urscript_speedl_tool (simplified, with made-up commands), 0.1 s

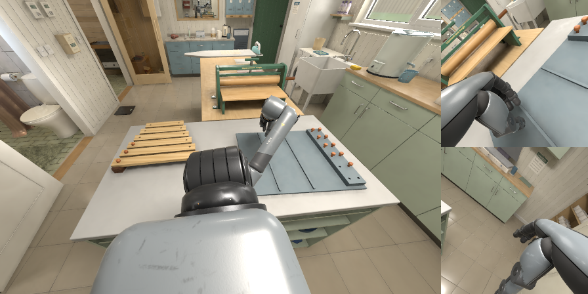R 540 248 -85, 0 100 0, 99 0 12, 96, tips 17 -13 122, 29 106 123, 6 107 125, -18 107 121. L 238 476 594, 2 100 -1, -20 0 -98, 22, tips 17 -27 124, 25 -66 125, 6 -66 125, -13 -40 67. Base. Head 83 45. Camera 587, 0 70 71, 100 0 0

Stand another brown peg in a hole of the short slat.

right: speedl(in_tool([0.000, 0.000, 0.000, 0.00, 0.00, 0.00]), a=5)
right: rq_move(0)
right: set_thumb([0.000, 0.000, 0.000])
right: set_index([0.000, 0.000, 0.000])
right: set_middle([0.000, 0.000, 0.000])
right: set_ring([0.000, 0.000, 0.000])
left: speedl(in_tool([0.241, 0.007, -0.004, 0.00, 0.01, 0.46]), a=5)
left: rq_move(196)
left: set_thumb([0.000, 0.000, 0.000])
left: set_index([0.000, 0.000, 0.000])
left: set_middle([0.000, 0.000, 0.000])
left: set_ring([0.000, 0.000, 0.000])
set_base([0.000, 0.000, 0.00])
set_head([0.00, 0.00])
